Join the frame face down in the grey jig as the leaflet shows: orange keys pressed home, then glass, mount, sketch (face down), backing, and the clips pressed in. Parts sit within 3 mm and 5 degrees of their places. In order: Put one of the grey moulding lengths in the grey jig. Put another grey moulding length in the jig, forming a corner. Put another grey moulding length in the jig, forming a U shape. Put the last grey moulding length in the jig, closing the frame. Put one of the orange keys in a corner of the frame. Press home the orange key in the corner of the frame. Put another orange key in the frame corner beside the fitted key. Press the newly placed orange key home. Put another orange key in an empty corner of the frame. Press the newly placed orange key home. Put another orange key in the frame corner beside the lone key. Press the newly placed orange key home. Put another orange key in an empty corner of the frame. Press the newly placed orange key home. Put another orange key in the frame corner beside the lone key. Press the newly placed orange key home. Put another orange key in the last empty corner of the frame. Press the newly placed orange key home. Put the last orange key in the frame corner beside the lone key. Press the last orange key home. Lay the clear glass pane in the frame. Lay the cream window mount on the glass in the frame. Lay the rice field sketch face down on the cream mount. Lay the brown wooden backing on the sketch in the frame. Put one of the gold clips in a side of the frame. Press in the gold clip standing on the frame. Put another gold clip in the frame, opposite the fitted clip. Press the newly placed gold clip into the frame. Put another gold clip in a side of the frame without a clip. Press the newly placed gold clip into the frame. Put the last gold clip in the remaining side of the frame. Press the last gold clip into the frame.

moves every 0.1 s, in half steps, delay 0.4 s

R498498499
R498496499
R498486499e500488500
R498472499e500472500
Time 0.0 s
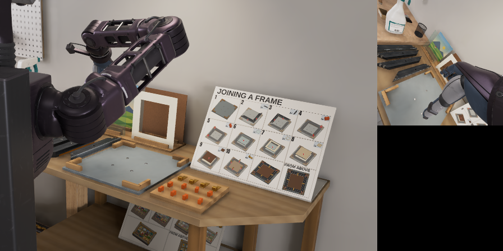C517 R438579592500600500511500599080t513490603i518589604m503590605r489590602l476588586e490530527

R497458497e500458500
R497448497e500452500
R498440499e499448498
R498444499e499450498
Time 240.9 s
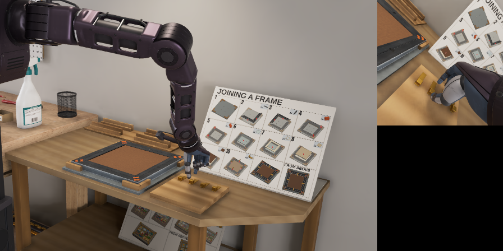C517 R512635568500600500551500586014t513520604i513558605m505536563r492534555l483533550e492533516

R496520501t500503500i500496500
R496512501t500503500
Rt500503500i500496500
Rt500503500i500496500
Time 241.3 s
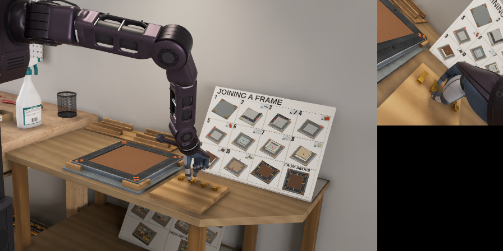C517 R512638567500600500551500586010t513523604i513556605m505536563r492534555l483533550e492534518

Rt500503500i500496500
Rt499503500i500496500
Rt500501500i500499500
Rt501505498i501495498m500500499l500500499
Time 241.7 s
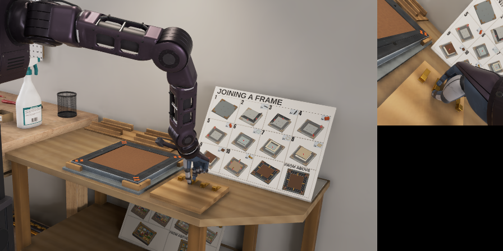C517 R512640567500600499551501586005t513527604i513552605m505536563r492534555l483533550e493536521

Rt501510496i502490496m500500497r500500498l500500498
Rt501511496i502489496
Rm500500497r500500498l500500498
Rm500500497r500500498l500500498
R499480502r500500498
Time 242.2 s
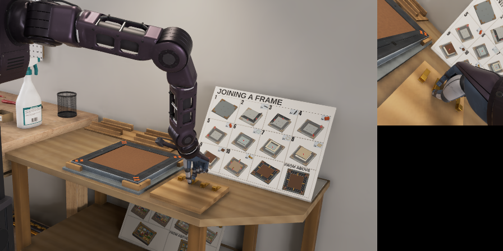C517 R512640567500600499551501586002t513528604i513549605m505536562r492534555l482533549e493536521

R499450502m500500497r500500498l501500498
R482436503
R450446507m500500497r500500498l500501498
R418468512
R394484517500498500500
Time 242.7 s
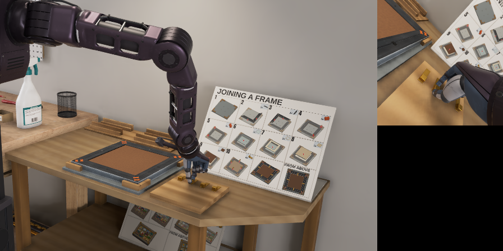C517 R512639568500600499551500586001t513529604i514549605m505537558r492534552l482533547e493535520

R381496521m500501498r500501498l500501498
R377500522e508508541
R377500520e507518550
R375500520e503534553
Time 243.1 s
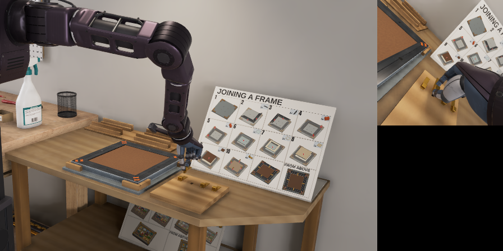C517 R504629569500600500551500586001t513529604i514549605m505537555r492534550l482534545e491532509

R372500519r500501499e500548556
R372502519501498502500e495556568
R380502519
R389504518
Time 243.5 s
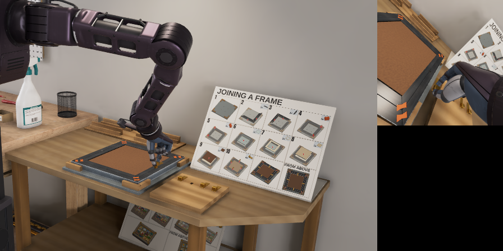C517 R481629572500600500551500586001t513529604i514549605m505538553r492535548l482535543e492533515

R414512513e478562559
R448522507e481548535
R480522502
R494512500
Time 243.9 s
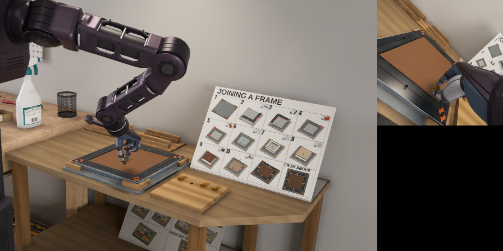C517 R457629576500600500550500586001t513529604i514549605m505538553r492536547l482535543e491544529

R498504501
hold
hold
hold
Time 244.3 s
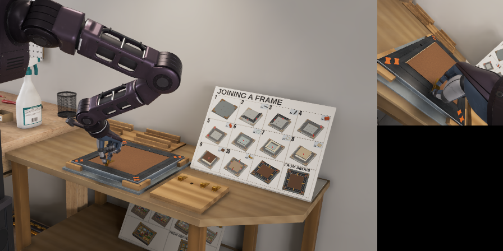C517 R445632578500600500550500586001t513529604i514549605m505538553r492536547l482535543e488554538

hold
hold
R500500500
Rt502510497
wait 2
R498502501
R498506501
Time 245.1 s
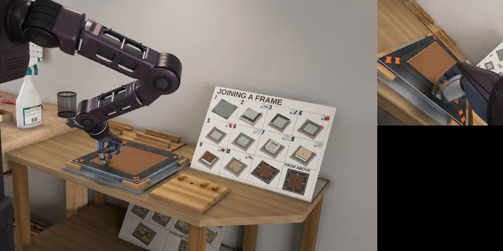C517 R445633578500600500550500587001t513529604i514549605m505538553r492536547l482535543e488554538

R496508501
R496510501
R496510501
R498512501
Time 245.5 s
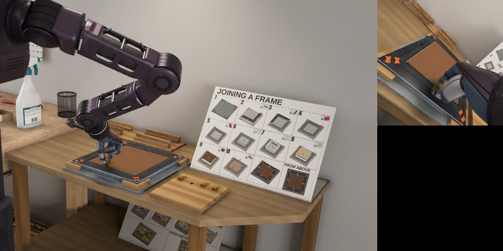C517 R445633578500600500550500587002t514529604i514549605m505538553r492536547l482535543e488554538

hold
R499504502
hold
hold
